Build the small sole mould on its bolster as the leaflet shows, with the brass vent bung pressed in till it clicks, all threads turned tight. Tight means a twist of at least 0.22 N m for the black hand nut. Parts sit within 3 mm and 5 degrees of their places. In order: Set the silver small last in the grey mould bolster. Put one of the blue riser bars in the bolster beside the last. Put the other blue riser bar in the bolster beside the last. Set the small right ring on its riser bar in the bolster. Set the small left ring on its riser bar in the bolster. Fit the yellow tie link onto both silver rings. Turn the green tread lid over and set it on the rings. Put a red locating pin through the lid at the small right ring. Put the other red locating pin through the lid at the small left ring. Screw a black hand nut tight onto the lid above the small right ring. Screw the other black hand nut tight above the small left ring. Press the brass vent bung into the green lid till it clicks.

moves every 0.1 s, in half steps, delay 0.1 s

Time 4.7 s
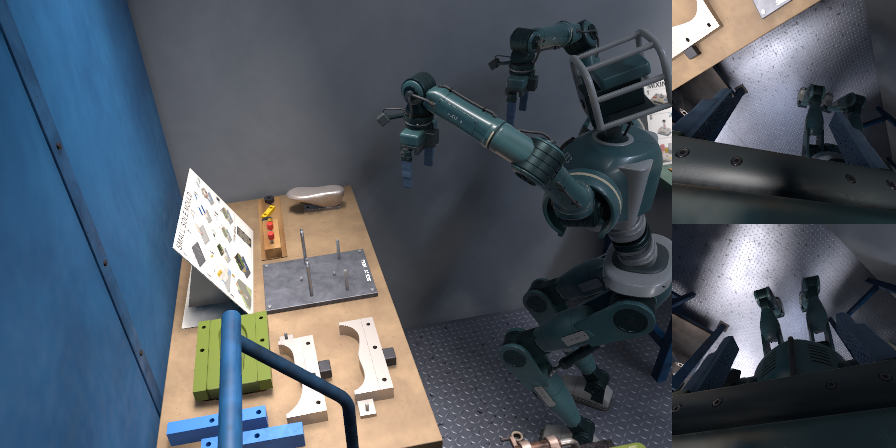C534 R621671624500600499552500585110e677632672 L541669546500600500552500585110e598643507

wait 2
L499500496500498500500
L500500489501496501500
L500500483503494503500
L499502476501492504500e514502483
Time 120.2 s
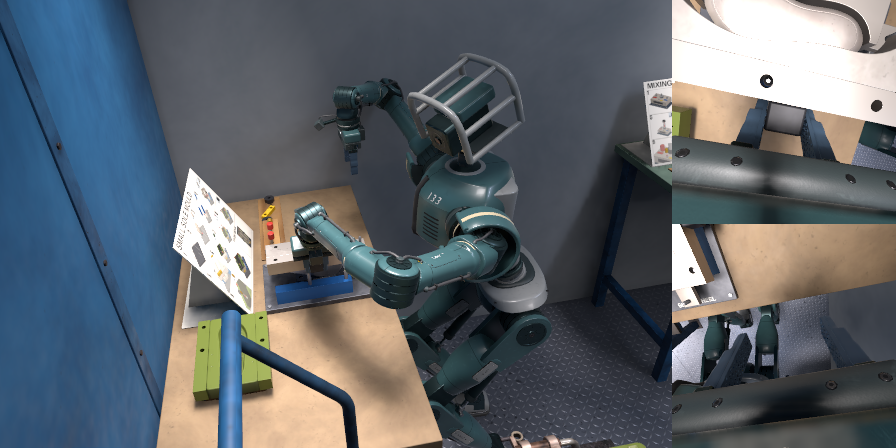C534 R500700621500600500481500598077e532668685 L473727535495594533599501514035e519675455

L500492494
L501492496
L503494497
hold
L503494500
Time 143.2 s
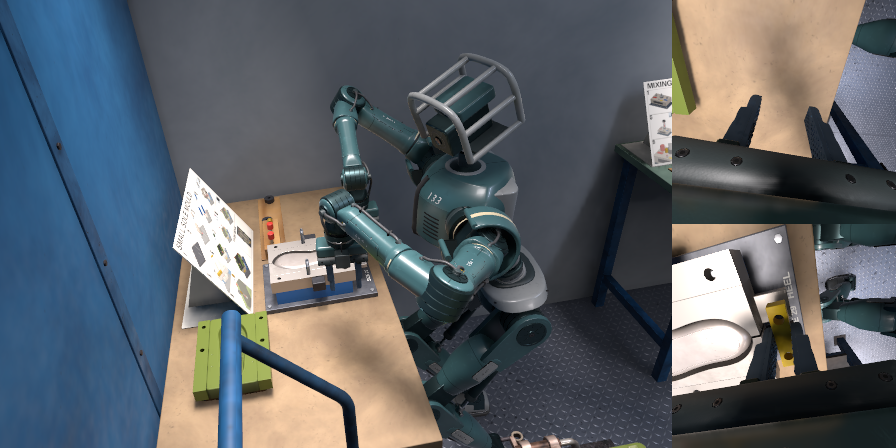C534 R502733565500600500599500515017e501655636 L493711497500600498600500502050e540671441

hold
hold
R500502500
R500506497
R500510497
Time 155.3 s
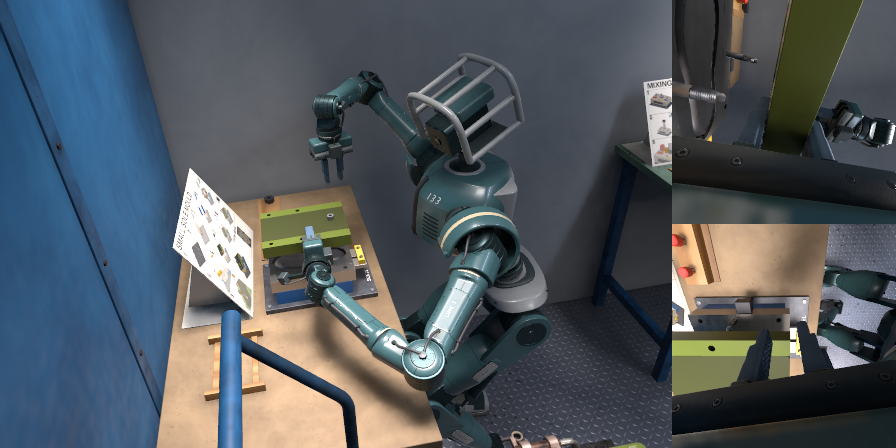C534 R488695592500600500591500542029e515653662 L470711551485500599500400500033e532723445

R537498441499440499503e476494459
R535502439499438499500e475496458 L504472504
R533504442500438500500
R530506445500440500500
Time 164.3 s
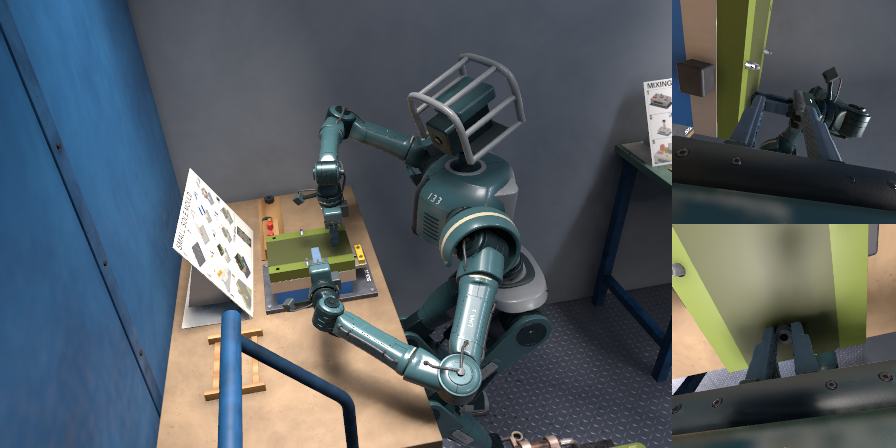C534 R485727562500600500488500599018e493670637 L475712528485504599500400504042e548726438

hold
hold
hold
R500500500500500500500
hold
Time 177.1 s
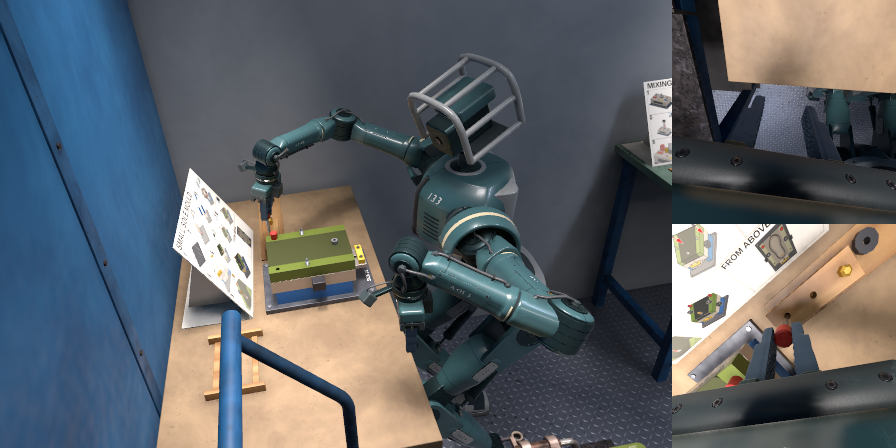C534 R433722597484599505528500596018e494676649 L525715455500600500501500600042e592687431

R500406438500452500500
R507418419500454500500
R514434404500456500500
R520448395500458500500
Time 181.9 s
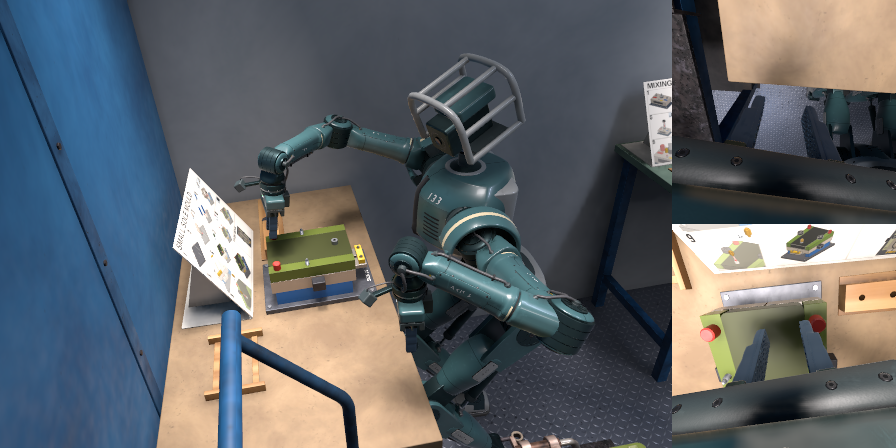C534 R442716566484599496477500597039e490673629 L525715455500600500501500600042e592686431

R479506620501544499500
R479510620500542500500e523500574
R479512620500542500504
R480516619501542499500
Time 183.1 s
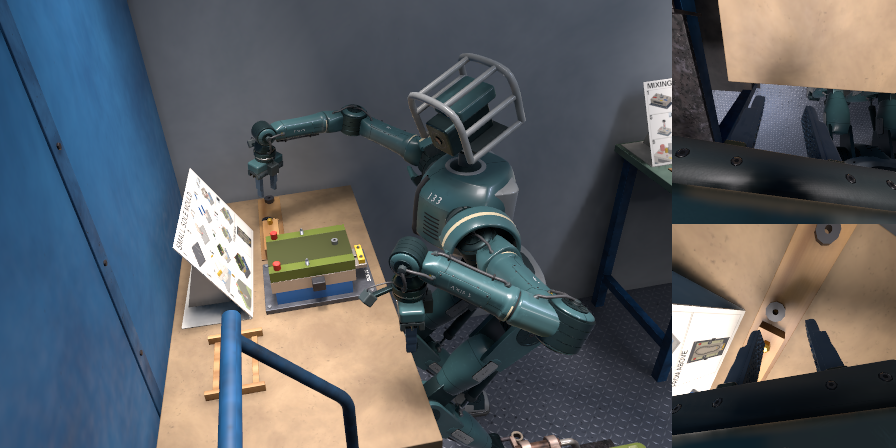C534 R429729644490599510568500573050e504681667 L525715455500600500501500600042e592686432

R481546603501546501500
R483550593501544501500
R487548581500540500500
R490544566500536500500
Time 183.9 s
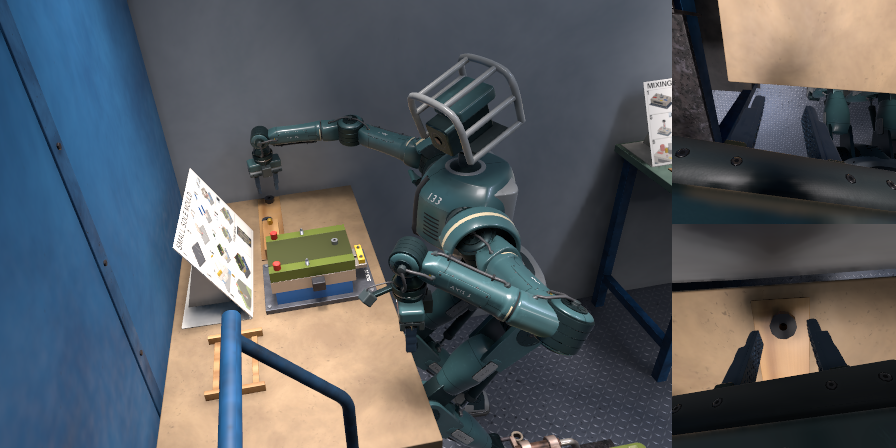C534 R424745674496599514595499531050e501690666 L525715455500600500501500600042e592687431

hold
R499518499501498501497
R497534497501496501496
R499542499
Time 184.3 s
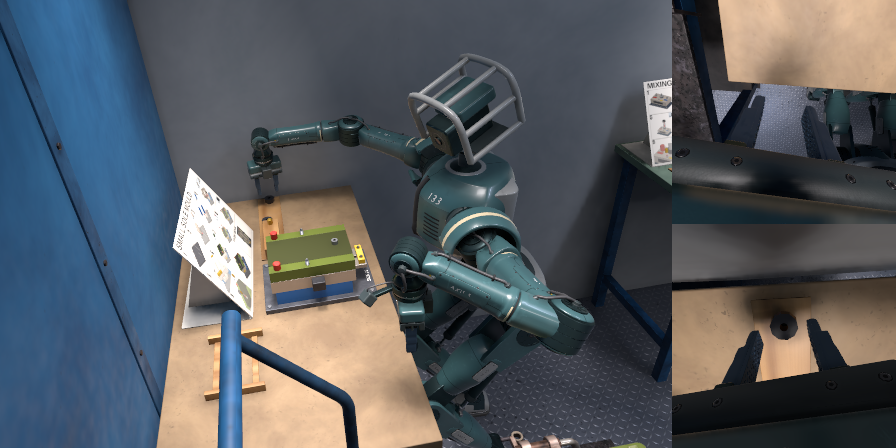C534 R424748674495599514595500532050e502690666 L525715455500600500501500600042e592687431

R499538499
R501530499
R500520500
R500512500
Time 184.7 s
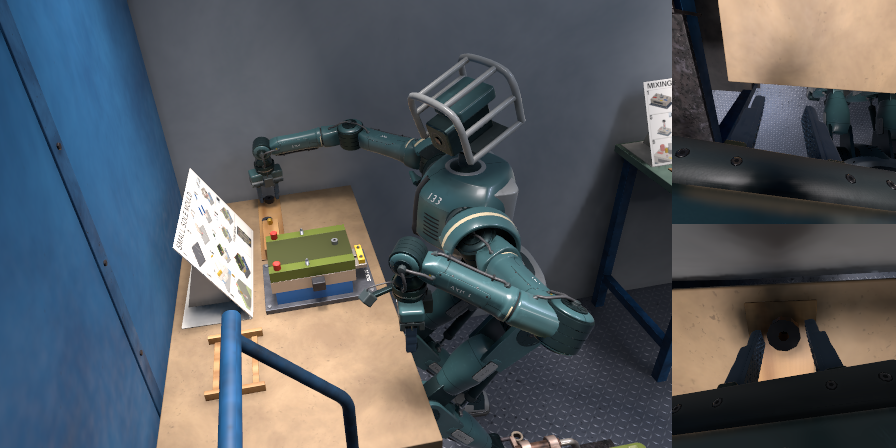C534 R424755674495599514594500533046e501694667 L525715455500600500501500600042e592687431

hold
hold
R500498500500500500460
R500498500500500500460
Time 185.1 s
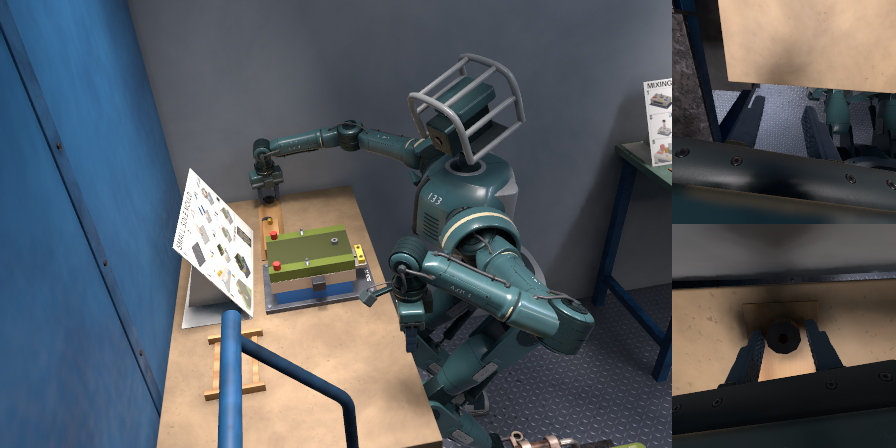C534 R424756674495599514594500533046e501694667 L525715455500600500501500600042e592687431

R500500500500500500460
R500500500500500500464
hold
hold
R500484500
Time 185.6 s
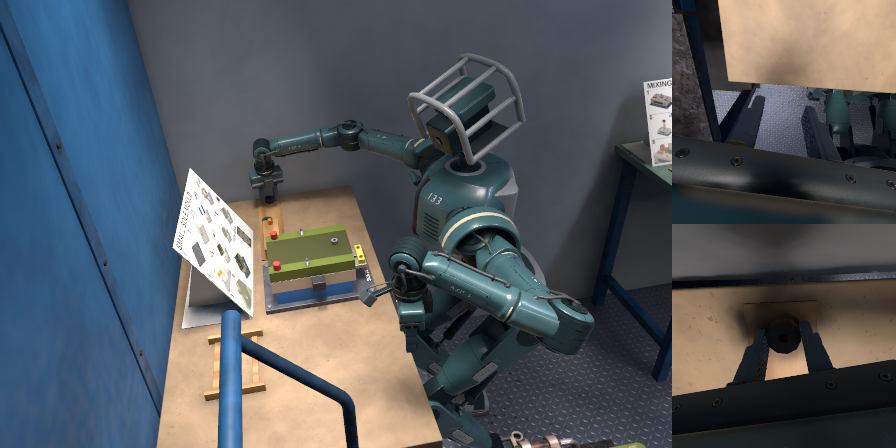C534 R424756674495599514594500533035e501694667 L525715455500600500501500600042e592687431

R500466500
R503446497500498500500
R506432489500494500500
R516426462499480499500
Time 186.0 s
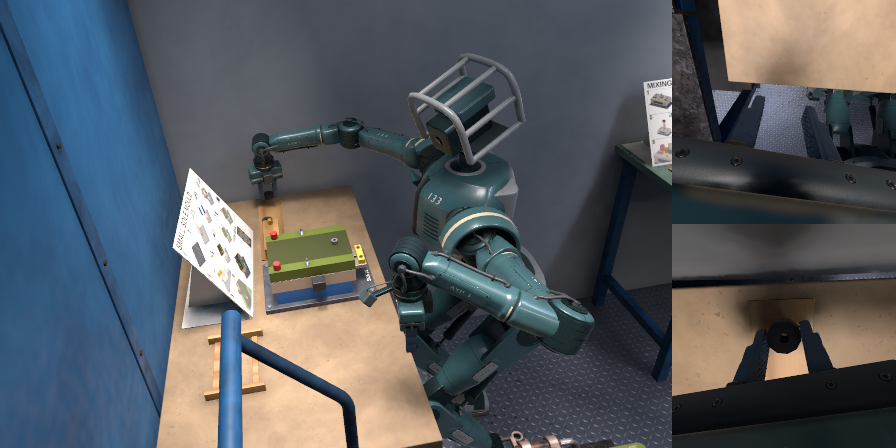C534 R424750673495599514594500534035e502691667 L525715455500600500500500600042e592687431

R527428434499464499500
R533432414500454500500
R537436404500452500500e520466514
R541444397499452499500e514466506
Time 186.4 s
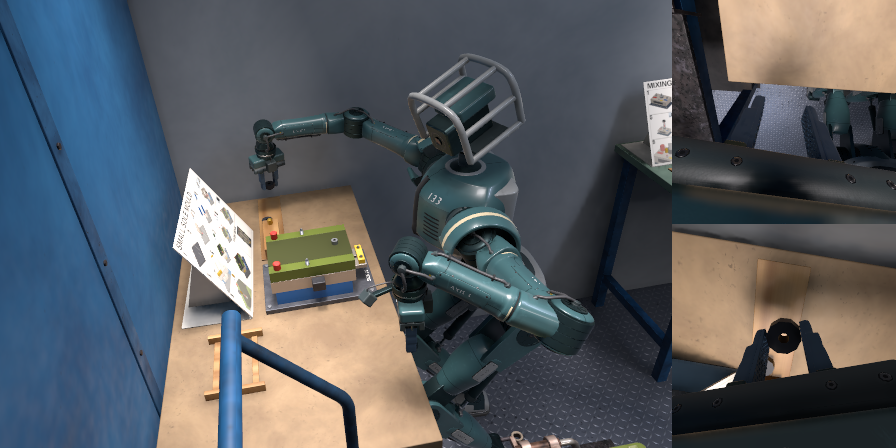C534 R429734661492599512584500555035e506684671 L525715455500600500501500600042e592687431

R543450393500454497500
R543456390499454499500
R543460387499454499500
R543468387499454499500
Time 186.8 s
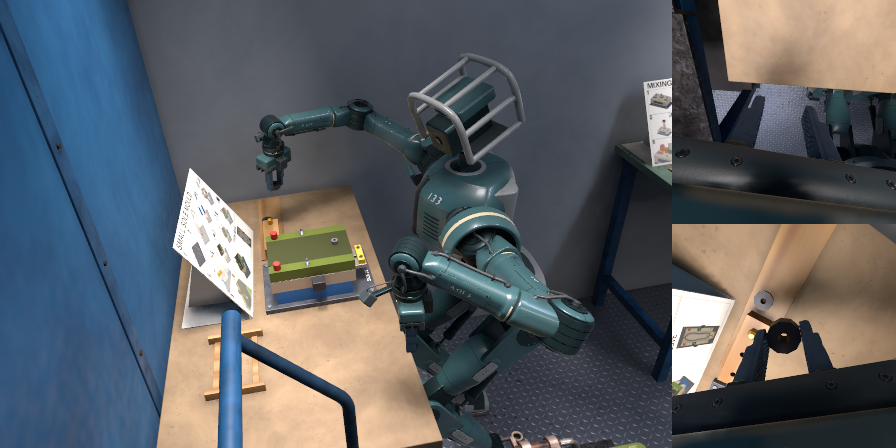C534 R437723638488599509560500580035e508678671 L525715455500600500501500600042e592687431

R543472387500454500500
R544478386499452499500
R544482383499452499500e477480460
R544488383499450499500e475478452
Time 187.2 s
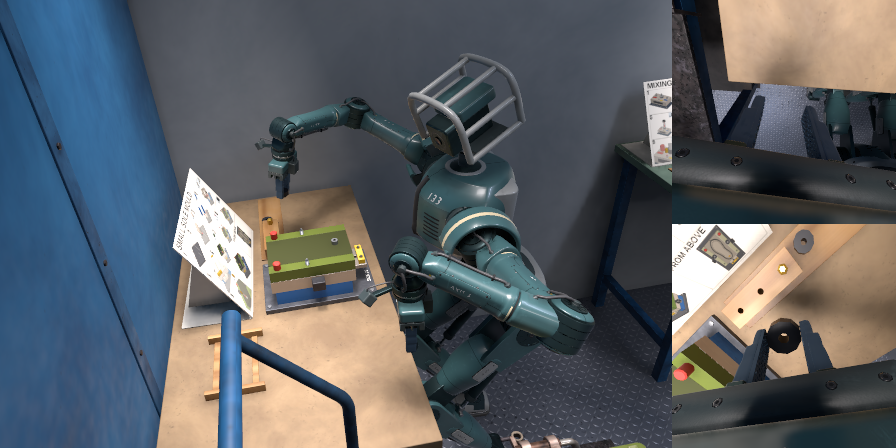C534 R447716613486599504528500596035e505675666 L525715455500600500500500600042e592687431

R543494384500446500500
R543504387500442500500
R541512394499442499500
R530522422499456499500
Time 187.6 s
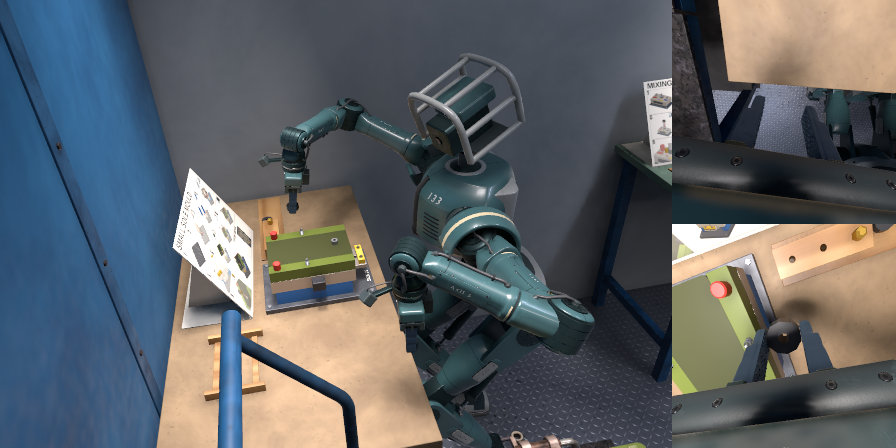C534 R457715588486599499488499599035e499672655 L525715455500600500501500600042e592687431

R516528453500472500500
R507520479499486501500
hold
hold
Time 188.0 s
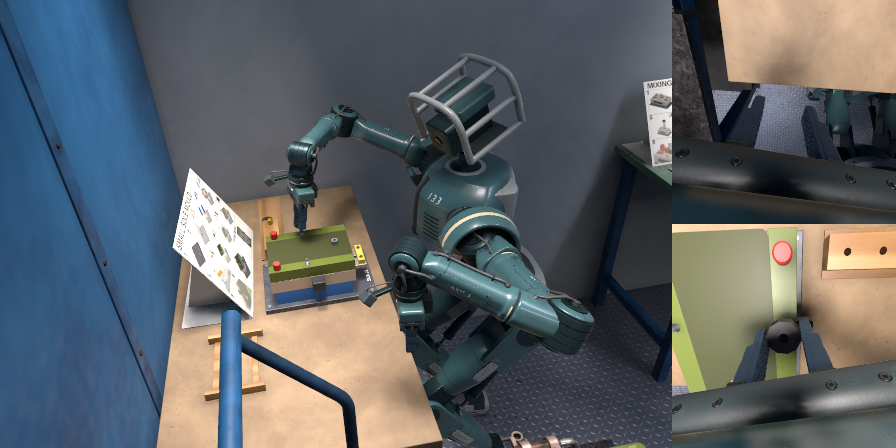C534 R461720576487599495464500593035e495674648 L525715455500600500501500600042e592687431

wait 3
R499500501
hold
R499500501
hold
hold
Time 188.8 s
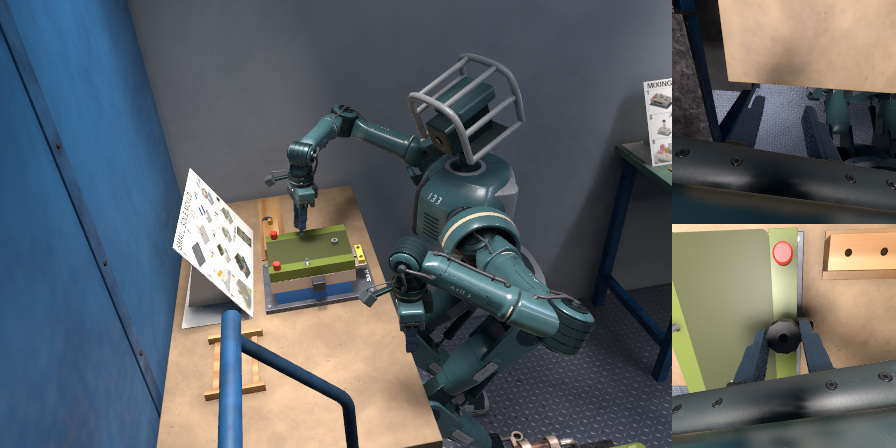C534 R461720576487599495464500593035e495674649 L525715455500600500500500600042e592686431

hold
R500502500
R503506500
R503508500
R501510501
R500510500
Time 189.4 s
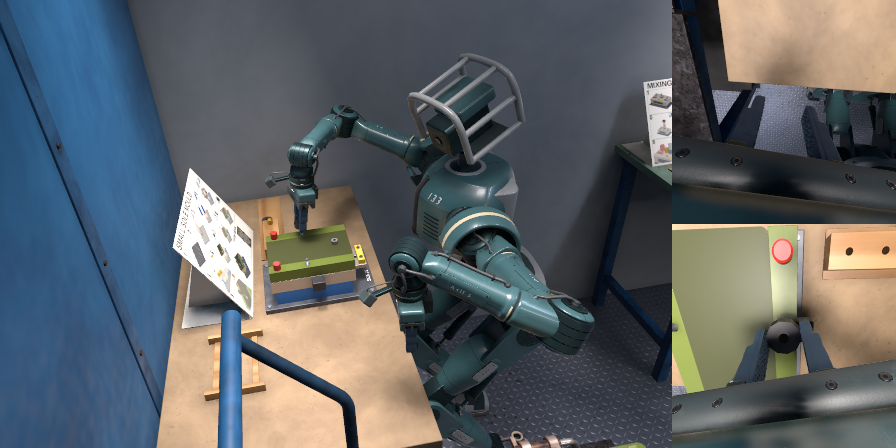C534 R461721576487599495464500593035e495674649 L525715455500600500501500600042e592686431

R500510500
R500508500
R500508500
R500510500
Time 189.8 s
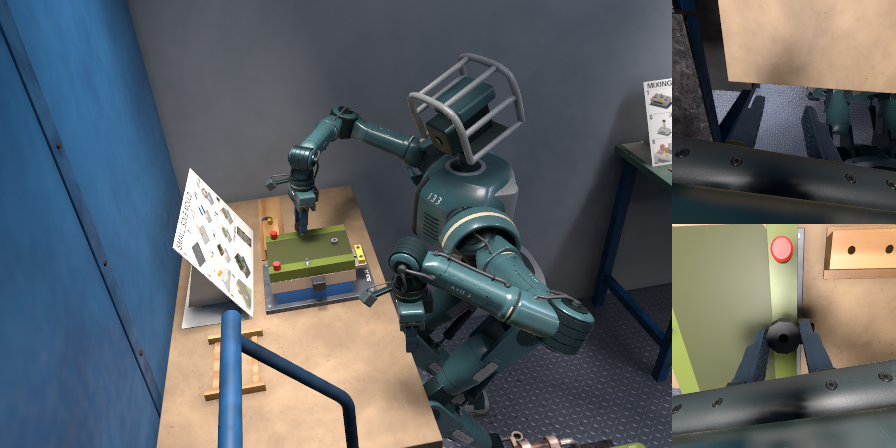C534 R461723576487599495464500593035e495675649 L525715455500600500501500600042e592686431

R500510500
R500506500
R500500500
hold
hold
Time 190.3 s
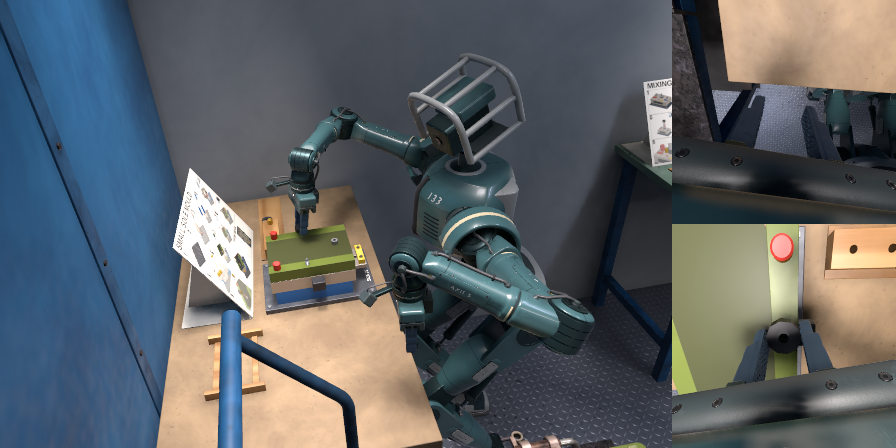C534 R461724576487599495464500593035e495676649 L525715455500600500500500600042e592686431

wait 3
R499500501500520500500
R499502501500544500500
R499502501500574500500
R499502501500602500500
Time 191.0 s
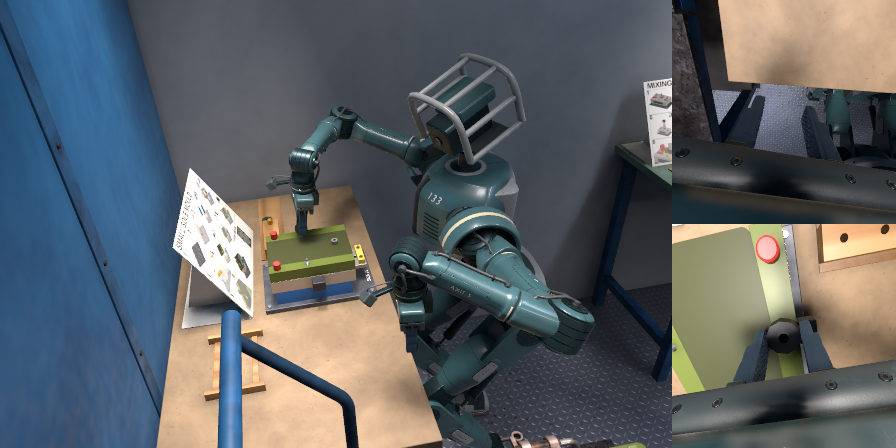C534 R461724576486599498486500599035e495675649 L525715455500600500500500600042e592686431

R497502500500614500500e497478472
R497502500499616501500
R497502500499608501500
R497502500499596501510
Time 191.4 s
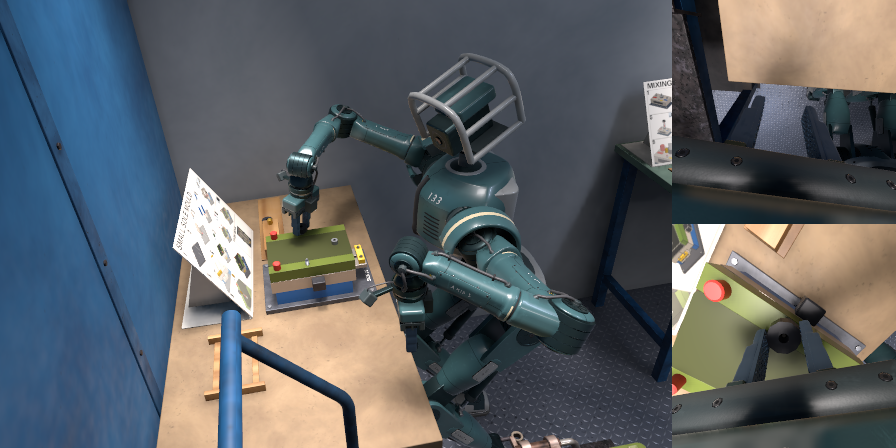C534 R461725576489599509564500577035e494671643 L525715455500600500501500600042e592686432

R497502500499558501509
R499502499500520500500
hold
R500500500497500500500
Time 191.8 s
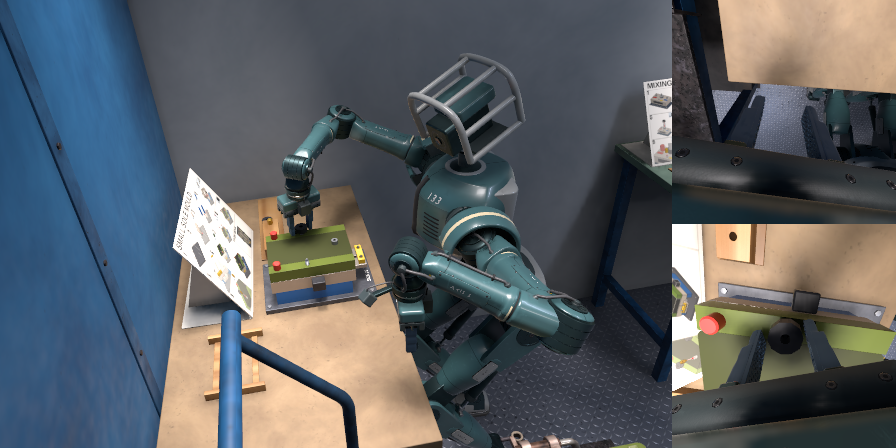C534 R461725576493599512587500550044e493670640 L525715455500600500501500600042e592686432

R500504500486500494500
R501508501476500487500
R500508503482500490500
hold
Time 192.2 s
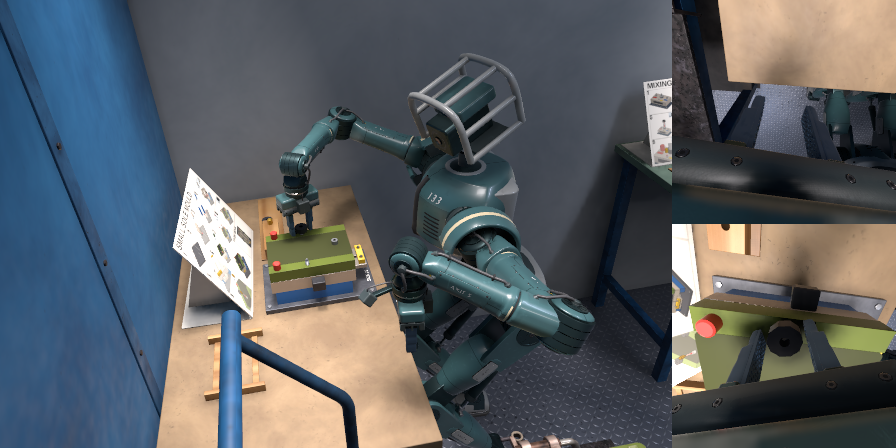C534 R461726577499600501587501549044e494673643 L525715455500600500501500600042e592686431

hold
hold
R500500500
hold
R503500500
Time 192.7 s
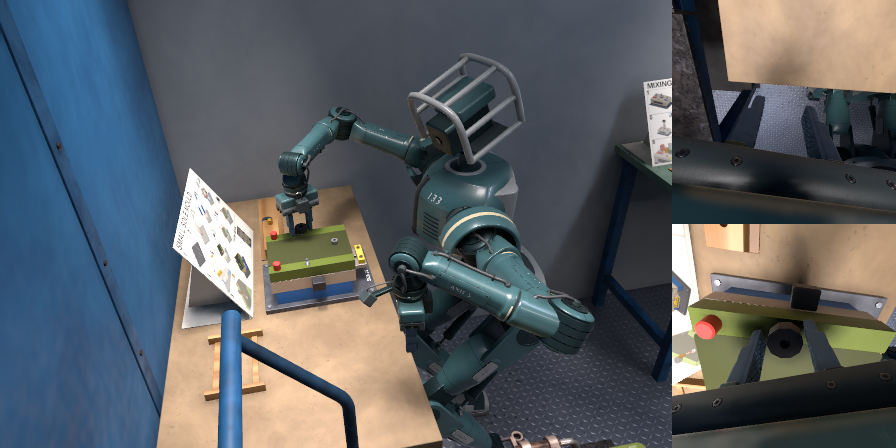C534 R461726576499600500587501550044e494674645 L525715455500600500500500600042e592686432

R508502503
R506502514
R496500527
R496500538e511498525
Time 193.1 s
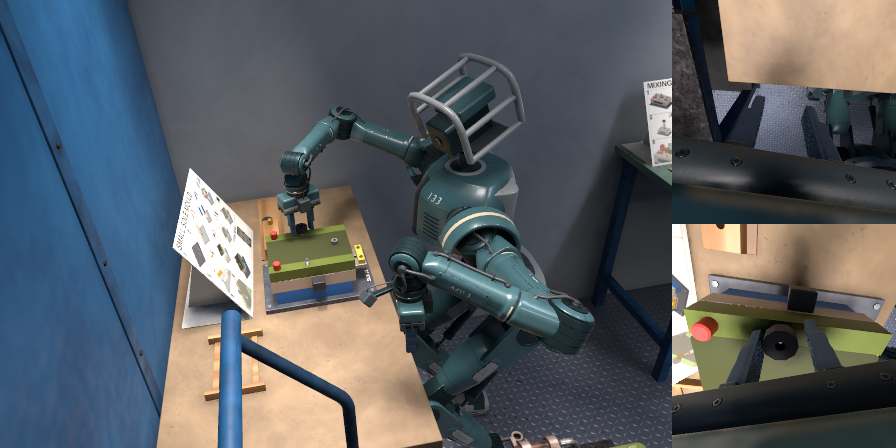C534 R462726578499600500587501550044e494674646 L525715455500600500500500600042e592686431

R508500540e516496533
R525500534500498497500
R537500523
R540500509
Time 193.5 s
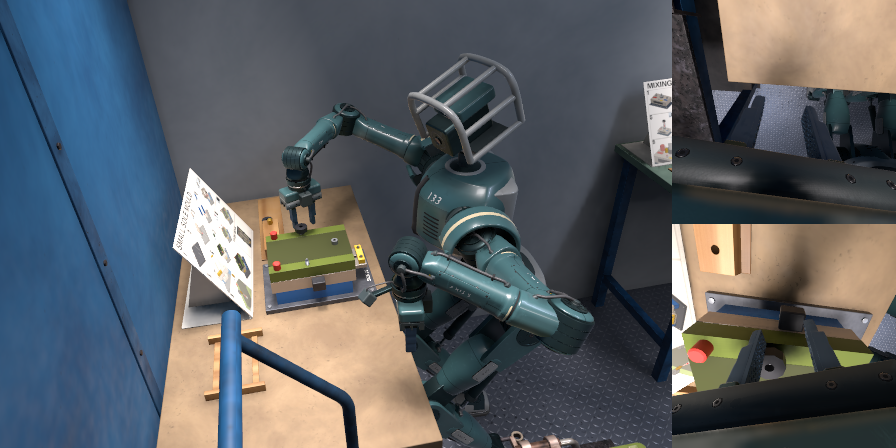C534 R464726586500600500587501550044e497674653 L525715455500600500501500600042e592686431

R537500492
R533500476
R528500463
R517500458
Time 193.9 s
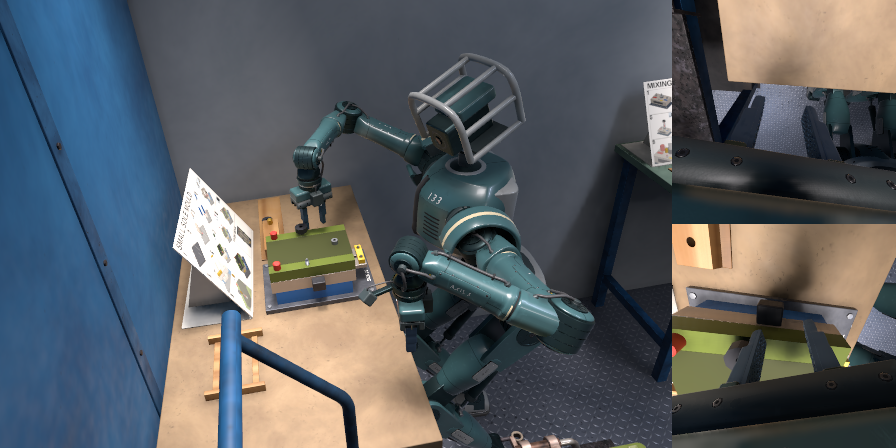C534 R472726584500600500587500550043e498673655 L525715455500600500501500600042e592686432

R509498458500500500500
R492500460
R473498465
R460498477
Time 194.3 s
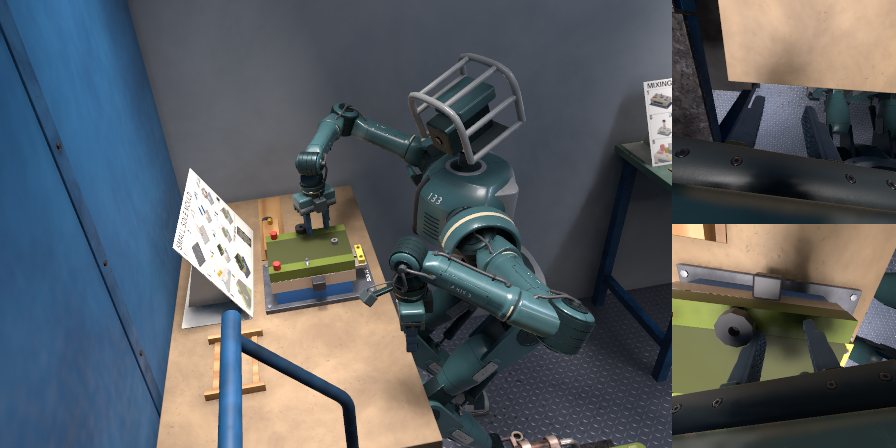C534 R473726576500600500587499550043e496672648 L526715455500600500500500600042e592686431

R458498491
R456500510
R460498528
R470498541
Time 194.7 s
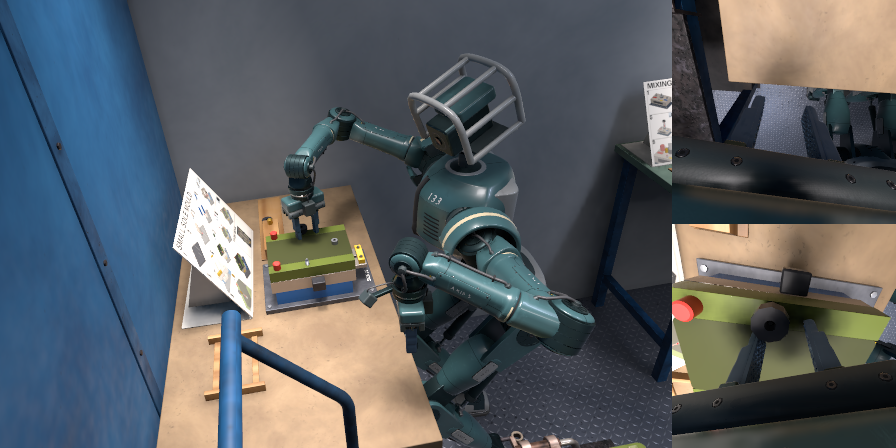C534 R465726574500600500586500551044e493674644 L525715455500600500500500600042e592686431

R480498542e511496525
R493500541
R507500541
R524500535
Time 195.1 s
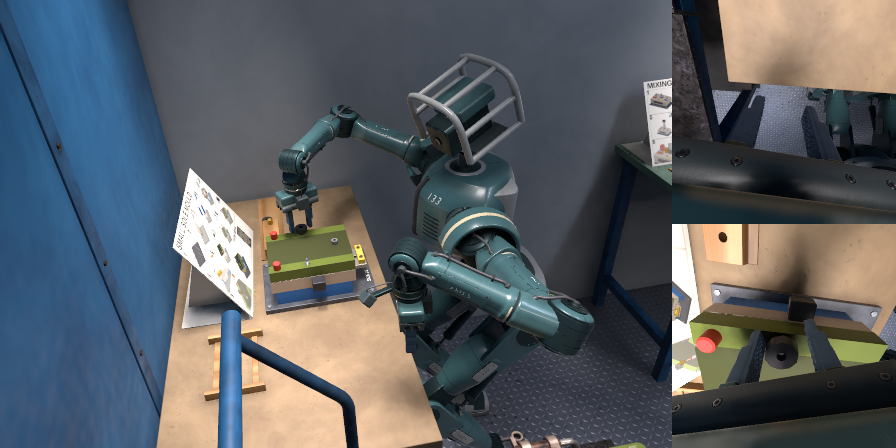C534 R461726582499600500587501550044e495674649 L525715455500600500500500600042e592687431

R538500524
R540500509
R535500493
R533500476
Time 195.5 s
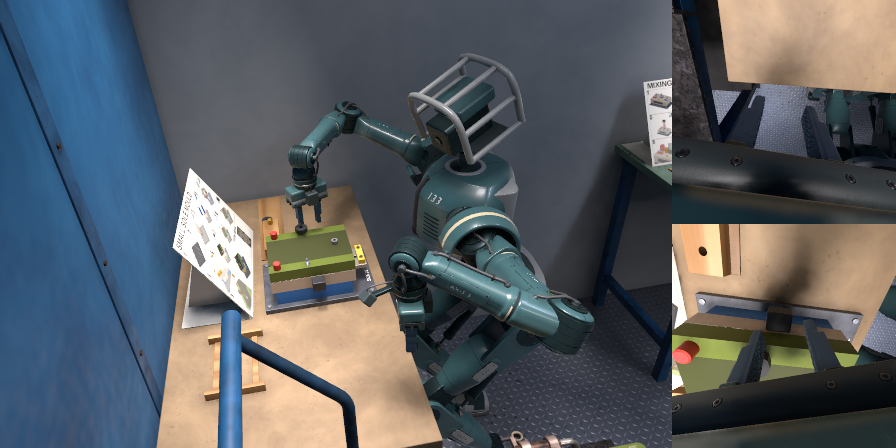C534 R468726586499600500587501549044e499674655 L525715455500600500501500600042e592687431

R527500465
R517500458
R507500456
R492500460
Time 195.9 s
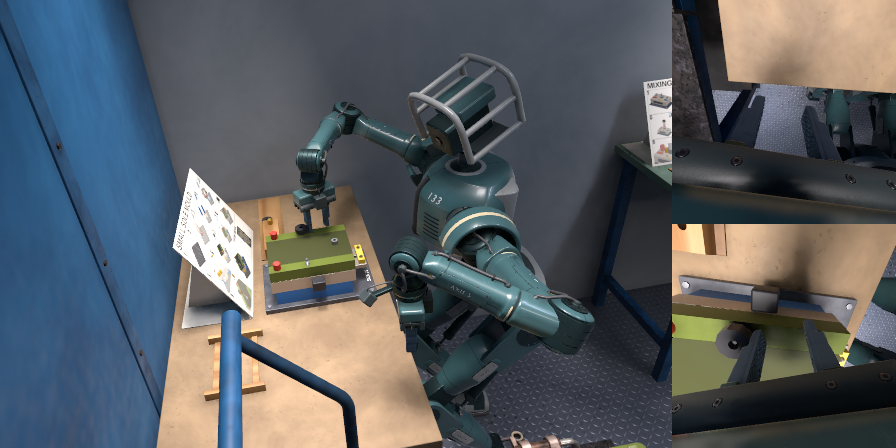C534 R474726580500600501587500550043e497673652 L525715455500600500501500600042e592687431

R475500466
R462498479
R458498491
R458500508
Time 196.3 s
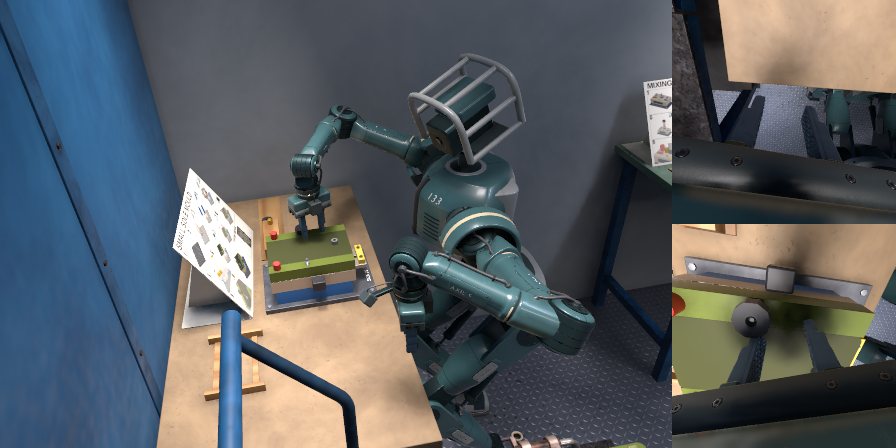C534 R469726573501600500586499550043e494673645 L525715455500600500500500600042e592687431

R460500528
R472500531
R483500517
R490500501
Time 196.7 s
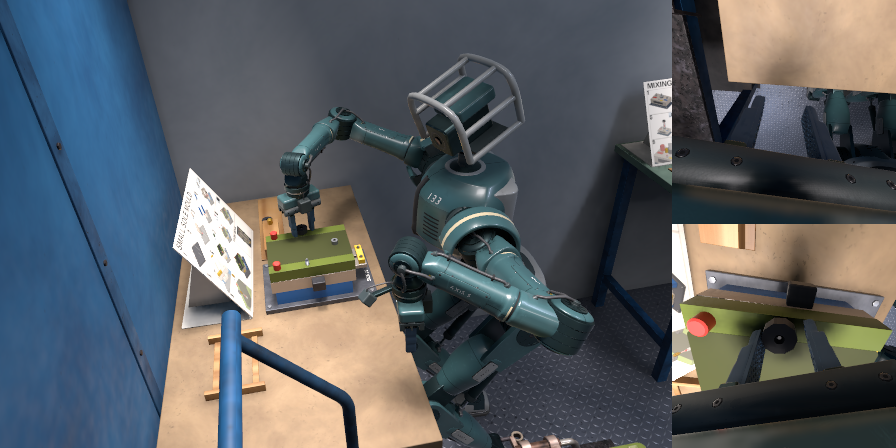C534 R462726577500600500587500550044e494674645 L525715455500600500501500600042e592687431

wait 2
R499500501
hold
R501500501
R507500504e504492504
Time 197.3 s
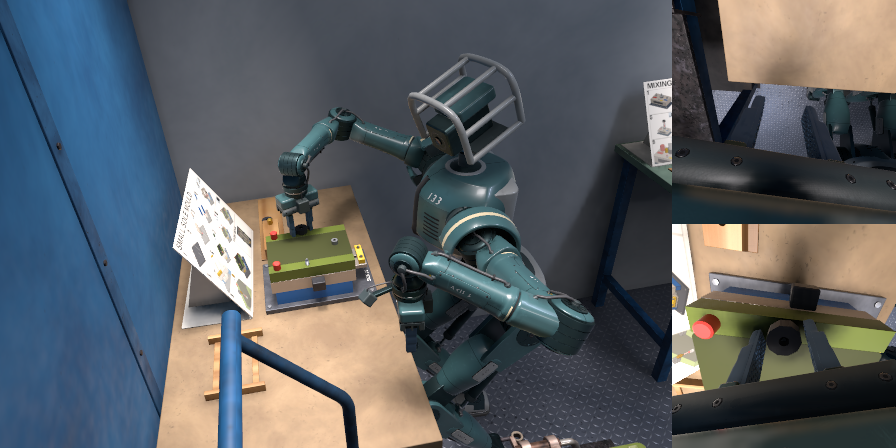C534 R461726576500600500587500550044e494674645 L525715455500600500501500600042e592687431

R506500514
R496500530
R497500540
R514500542
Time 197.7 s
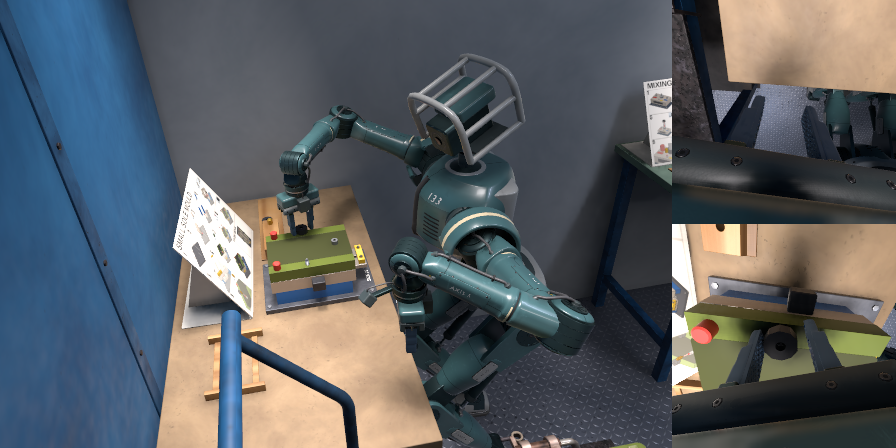C534 R461726579499600500587501550045e495673647 L525715455500600500500500600042e592687431

R534500534
R544500518
R542498500
R537498480
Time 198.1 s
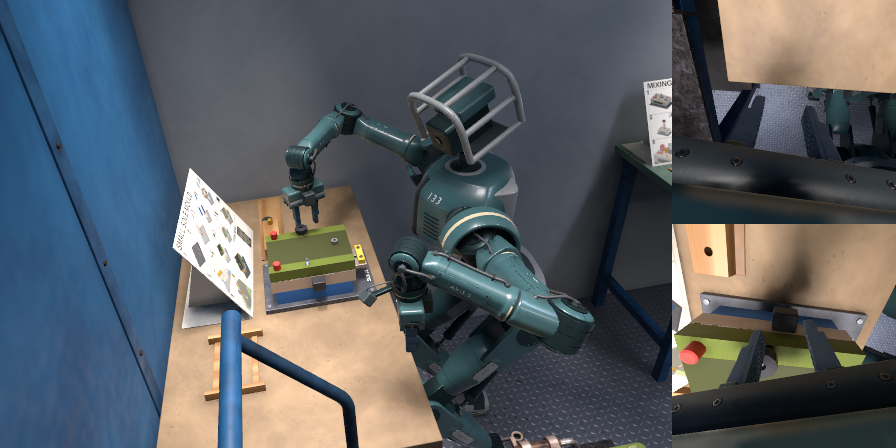C534 R466726586499600500587501549044e498674655 L525715455500600500501500600042e592687431

R531498463
R523498455
R518500462
R514500477
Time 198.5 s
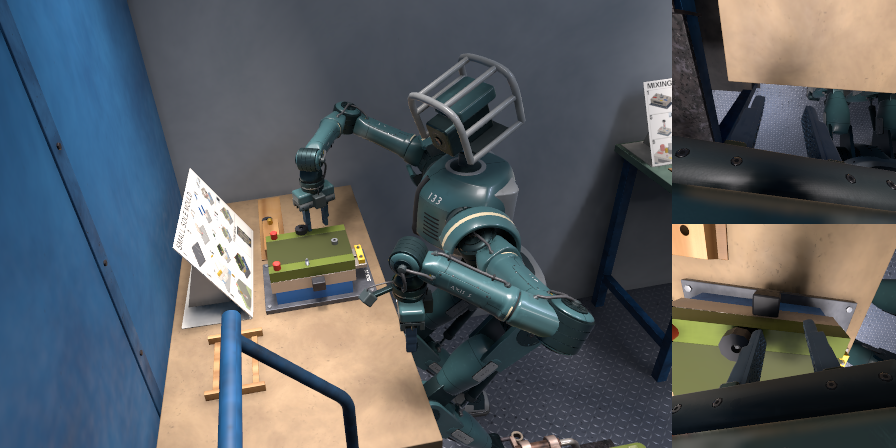C534 R473726581500600501587500549043e497673652 L525715455500600500500500600042e592687431

R504500482
R486498469
R466500463e486494458
R451500473
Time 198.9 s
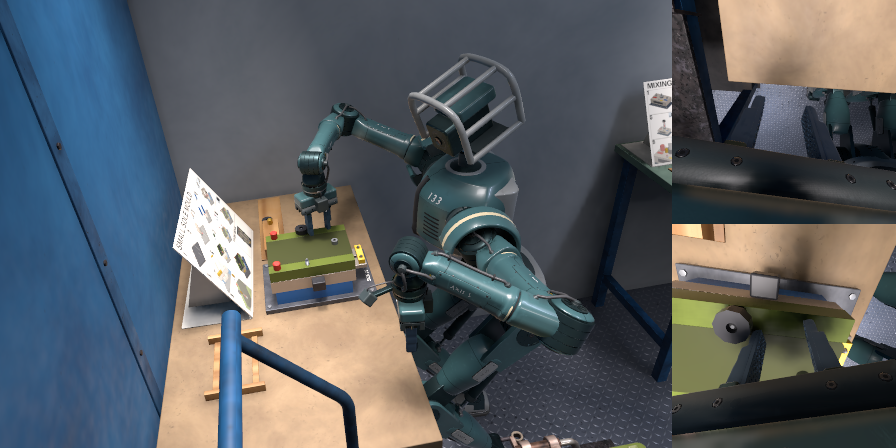C534 R474726575500600500587500550044e495672647 L525715455500600500501500600042e592687431

R448500499
R455500525
R469500531500490500500
R486500517500472500500
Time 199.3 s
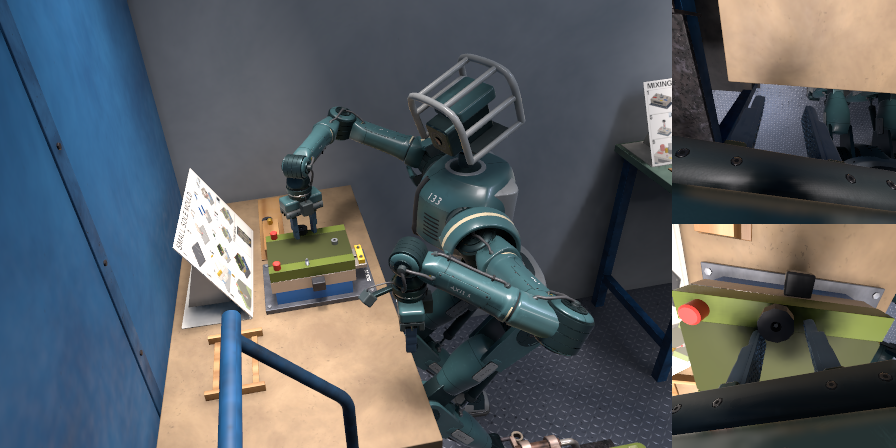C534 R462726575500600500586500550044e494673644 L525715455500600500501500600042e592687431

R496500504500470500500
R500500500500484500500
hold
hold
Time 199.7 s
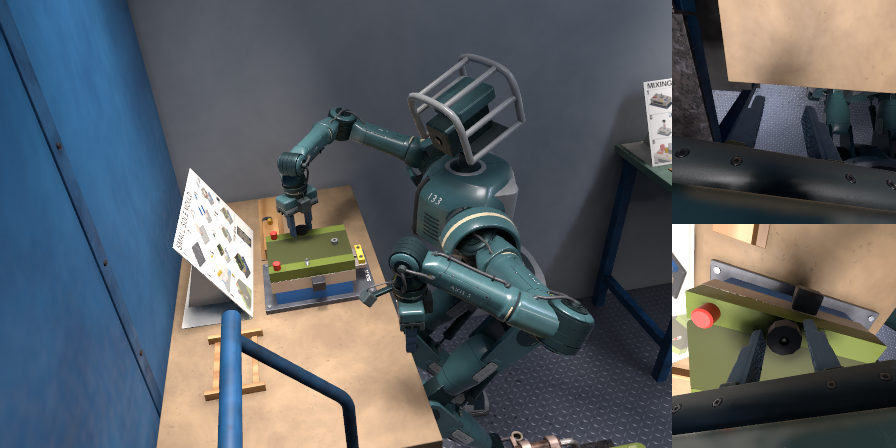C534 R461726576500600500577500563044e494674645 L525715455500600500501500600042e592687431

R500500500500500500495
hold
R500500500500500500495
hold
